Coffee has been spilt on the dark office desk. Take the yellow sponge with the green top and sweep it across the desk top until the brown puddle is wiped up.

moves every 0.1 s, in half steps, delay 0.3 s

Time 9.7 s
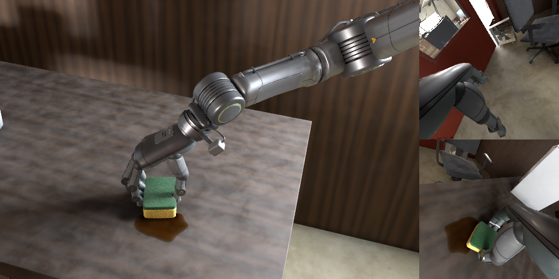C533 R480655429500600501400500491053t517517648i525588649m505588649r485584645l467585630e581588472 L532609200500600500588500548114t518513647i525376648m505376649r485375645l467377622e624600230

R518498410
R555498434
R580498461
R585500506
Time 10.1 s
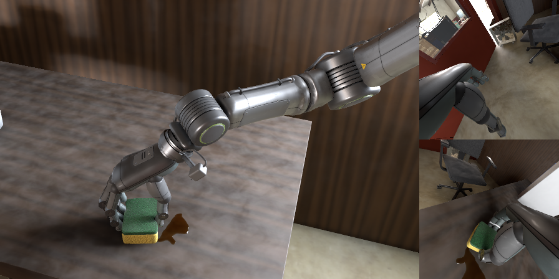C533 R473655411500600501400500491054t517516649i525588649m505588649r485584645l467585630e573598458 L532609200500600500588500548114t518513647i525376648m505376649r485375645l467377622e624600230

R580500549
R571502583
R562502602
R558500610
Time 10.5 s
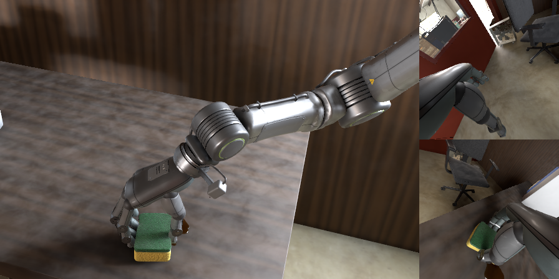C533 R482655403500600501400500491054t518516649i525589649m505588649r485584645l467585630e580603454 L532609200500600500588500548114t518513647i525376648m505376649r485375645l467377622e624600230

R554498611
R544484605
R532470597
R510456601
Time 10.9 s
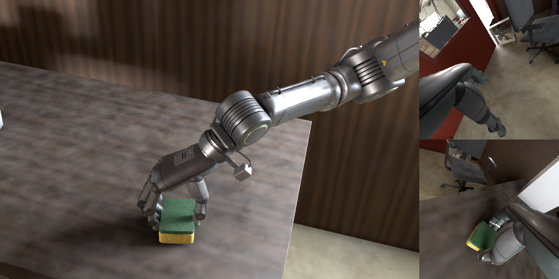C533 R492655416500600500400500491054t519516649i525589649m505588649r485584645l467585630e589595468 L532609200500600500588500548114t518513647i525376648m505376649r485375645l467377622e624600230

R492450610
R470458622
R456472632
R448484635
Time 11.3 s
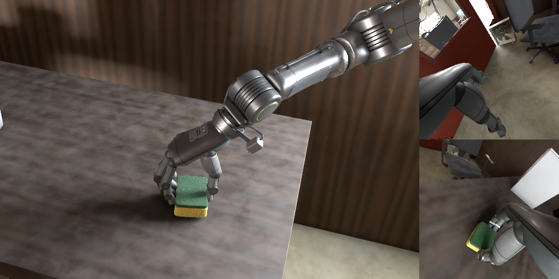C533 R497652433500600500400500491054t519516649i525589649m505588649r485584645l467585630e593579483 L532609200500600500588500548114t518513647i525376648m505376649r485375645l467377622e624600230

R445492635
R451506619
R460520598
R475536565
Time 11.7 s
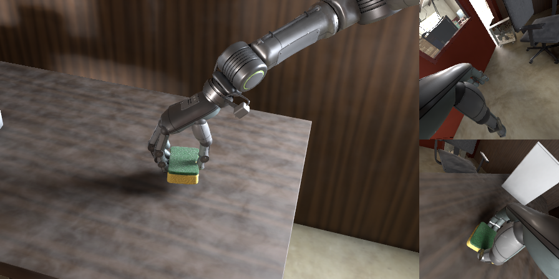C533 R491647453501600500400501490054t519516649i525589649m505588649r485584645l467585630e588561492 L532609200500600500588500548114t518513647i525376648m505376649r485375645l467377622e624600229

R487542539
R495532517
hold
R502504501
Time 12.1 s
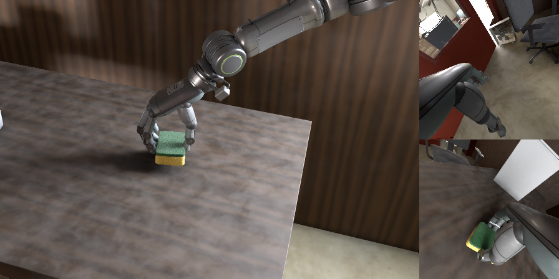C533 R484650470501600500400501491054t519516649i525589649m505588649r485584645l467585630e585559492 L532609200500600500588500548114t518513647i525376648m505376649r485375645l467377622e624600229

hold
hold
hold
hold
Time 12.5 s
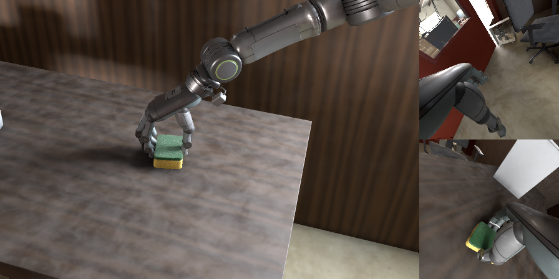C533 R483654472500600500400500491054t519516649i525589649m505588649r485584645l467585630e585564490 L532609200500600500588500548114t518513647i525376648m505376649r485375645l467377622e624600229

hold
Rt499499499i500504500m500505500r500505500l500506501
Rt499492500i500513501m500514501r500515501l500514501
Rt499487500i500519500m500518501r500523500l500524498
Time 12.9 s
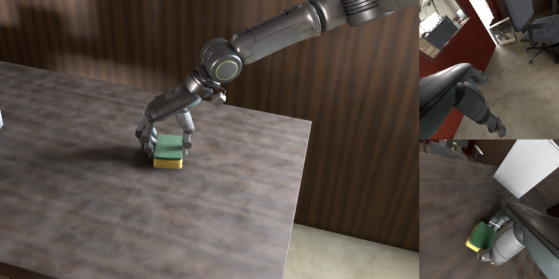C533 R483654472500600500400500491054t519516649i525589649m505588649r485584645l467585630e585564490 L532609200500600500588500548114t518513647i525376648m505376649r485375645l467377622e624600229

Rt499487500i500516500m500516500r501520499l501517497
Rt500492499i500509499r500513499
Rm500504499r500505499l500504499
hold
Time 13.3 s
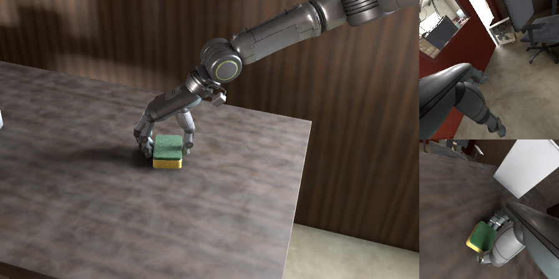C533 R483654472500600500400500491073t518509649i525601650m505600650r485598646l467600631e585564490 L532609200500600500588500548114t518513647i525376648m505376649r485375645l467377622e624600229

R503494500
R503478500
R501458498
R501428496
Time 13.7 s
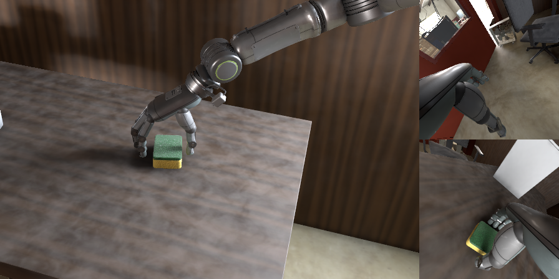C533 R483654472500600500400500491090t518502648i525610649m505609649r485610645l468609629e585564490 L532609200500600500588500548114t518513647i525376648m505376649r485375645l467377622e624600229

R502406489
R505394470
R507394450
R506402436
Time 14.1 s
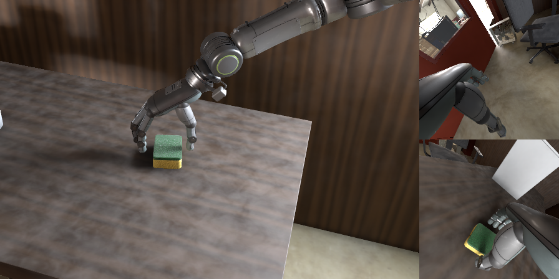C533 R483650472500600500400500491090t518502648i525610649m505609649r485610645l467610629e584559492 L532609200500600500588500548114t518513647i525376648m505376649r485375645l467377622e624600229

R507412434
R506428444
R506446457
R505466476
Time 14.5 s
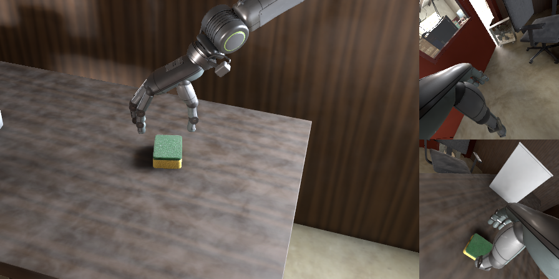C533 R483633466500600501400500491090t518502648i525610649m505610649r485610645l467610629e581541497 L532609200500600500588500548114t518513647i525376648m505376649r485375645l467377622e624600229

hold
hold
hold
hold
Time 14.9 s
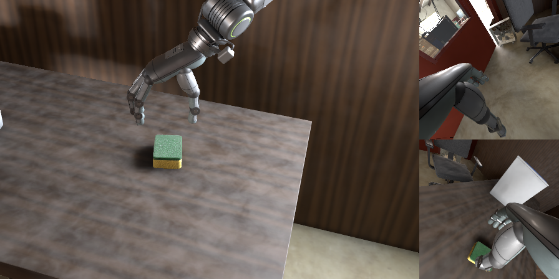C533 R484624459500600501400500491090t518502648i525610649m505610649r485610645l467610629e577530497 L532609200500600500588500548114t518513647i525376648m505376649r485375645l467377622e624600229

hold
hold
hold
hold
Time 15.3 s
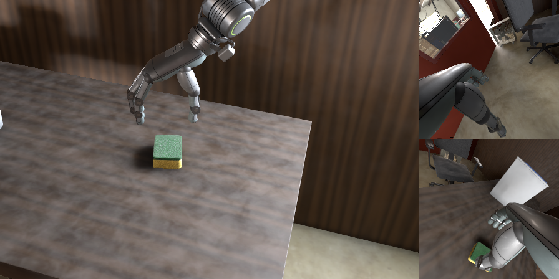C533 R484623458500600500400500491090t518502648i525610649m505610649r485610645l467610629e577529497 L532609200500600500588500548114t518513647i525376648m505376649r485375645l467377622e624600229

hold
hold
hold
hold
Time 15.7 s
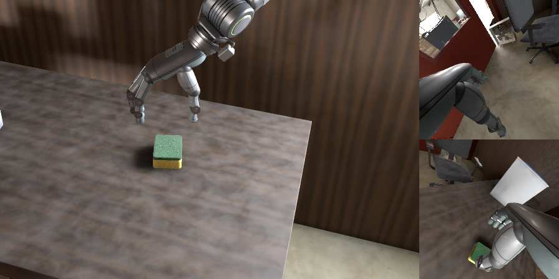C533 R484623458500600500400500491090t518502648i525610649m505610649r485610645l467610629e577529497 L532609200500600500588500548114t518513647i525376648m505376649r485375645l467377622e624600229

hold
hold
hold
hold
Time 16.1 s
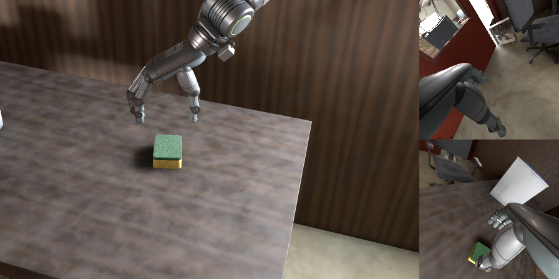C533 R484623458500600500400500491090t518502648i525610649m505610649r485610645l467610629e577529497 L532609200500600500588500548114t518513647i525376648m505376649r485375645l467377622e624600229

hold
hold
hold
hold
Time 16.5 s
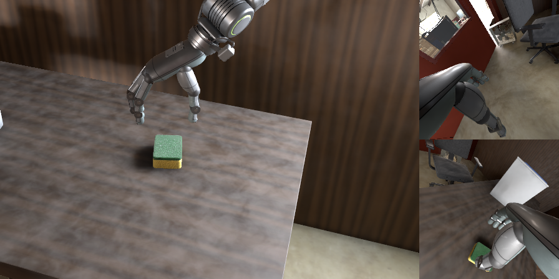C533 R484623458500600500400500491090t518502648i525610649m505610649r485610645l467610629e577529497 L532609200500600500588500548114t518513647i525376648m505376649r485375645l467377622e624600229

done
